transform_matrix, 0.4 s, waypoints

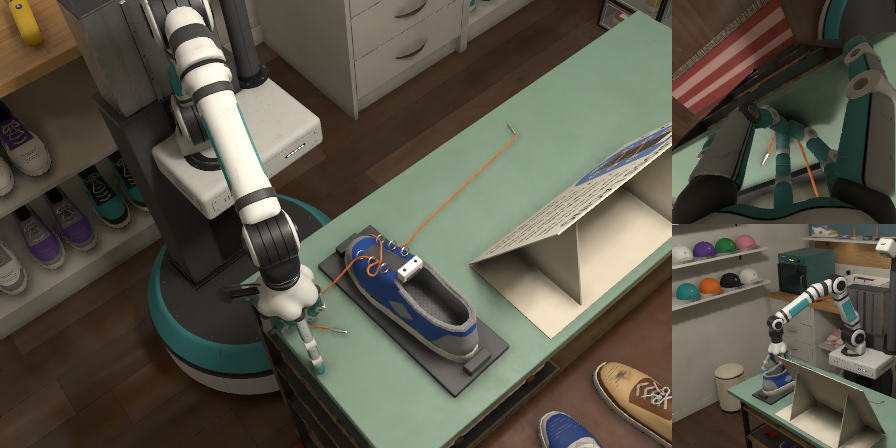R 535 -157 7, 0 1 -100, -4 100 1, 0, tips 0 -5 135, 95 -30 142, 7 5 136, -5 5 137, -98 -31 141. Base. Camera 1087 -420 1114, -48 33 -81, 66 75 -8
matrix: -0.999 -0.044 -0.002 0.535 -0.044 0.999 0.005 -0.157 0.002 0.006 -1.000 0.007; gripper: 0.000; thumb: 0.000 -0.005 0.135; index: 0.095 -0.030 0.142; middle: 0.007 0.005 0.136; ring: -0.005 0.005 0.137; little: -0.098 -0.031 0.141
base: 0.000 0.000 0.000

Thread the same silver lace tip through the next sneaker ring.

matrix: -0.999 -0.047 -0.002 0.533 -0.047 0.999 0.006 -0.159 0.001 0.006 -1.000 0.005; thumb: 0.000 0.001 0.129; index: 0.094 -0.030 0.143; middle: 0.000 0.000 0.131; ring: 0.000 0.000 0.132; little: -0.094 -0.031 0.143
